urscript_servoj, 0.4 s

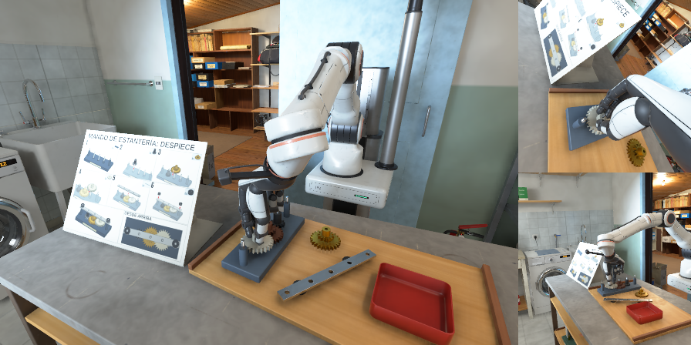R joints -5 44 66 -66 121 97, 662 -51 942, 0 1 -100, -65 -76 -1, 10, tips 22 51 176, 34 81 178, 8 83 178, -14 59 82, -31 58 74. Torso joints 484. Base. Camera 1104 210 1306, -80 -46 -38, -49 87 -2
servoj([-0.0929, 0.7608, 1.1454, -1.1596, 2.1142, 1.6855])
rq_move(236)
set_thumb([0.022, 0.051, 0.176])
set_index([0.034, 0.081, 0.178])
set_middle([0.008, 0.083, 0.178])
set_ring([-0.014, 0.059, 0.082])
set_little([-0.031, 0.058, 0.074])
set_torso([0.484])
set_base([0.000, 0.000, 0.0000])

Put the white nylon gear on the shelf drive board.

servoj([-0.0935, 0.7523, 1.1438, -1.1661, 2.1284, 1.6742])
rq_move(255)
set_thumb([0.024, 0.071, 0.169])
set_index([0.031, 0.070, 0.174])
set_middle([0.008, 0.073, 0.174])
set_ring([-0.014, 0.061, 0.080])
set_little([-0.030, 0.059, 0.072])
set_base([0.000, 0.000, 0.0003])
